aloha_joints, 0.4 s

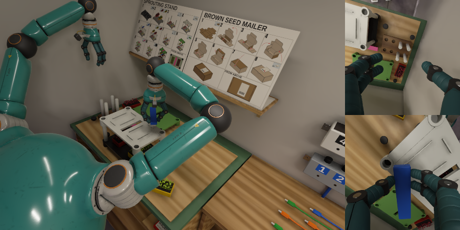R joints 137 68 -77 106 118 -99 -50, 447 -137 243, 0 1 -100, -50 86 1, 23, tips 0 -20 145, 12 20 146, -12 20 146. L joints 157 61 -98 59 121 -116 -66, 538 235 394, -1 2 -100, 15 99 2, 67, tips 0 42 145, 12 -41 146, -12 -41 146. Torso joints 373. Base. Camera -203 -466 768, 77 29 -57, 40 -91 8
[2.745, 1.058, -1.716, 1.029, 2.106, -2.018, -1.151, 0.53, 0.000, 0.042, 0.145, 0.012, -0.041, 0.146, -0.012, -0.041, 0.146, 2.387, 1.194, -1.340, 1.856, 2.055, -1.723, -0.864, 0.18, 0.000, -0.020, 0.145, 0.012, 0.020, 0.146, -0.012, 0.020, 0.146, 0.373, 0.000, 0.000, 0.000]

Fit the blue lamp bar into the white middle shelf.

[2.745, 1.058, -1.716, 1.030, 2.107, -2.018, -1.151, 0.53, 0.000, 0.042, 0.145, 0.012, -0.042, 0.146, -0.012, -0.042, 0.146, 2.461, 1.102, -1.388, 1.868, 2.094, -1.672, -0.451, 0.06, 0.000, -0.006, 0.140, 0.012, 0.009, 0.143, -0.012, 0.009, 0.143, 0.373, 0.000, 0.000, 0.000]
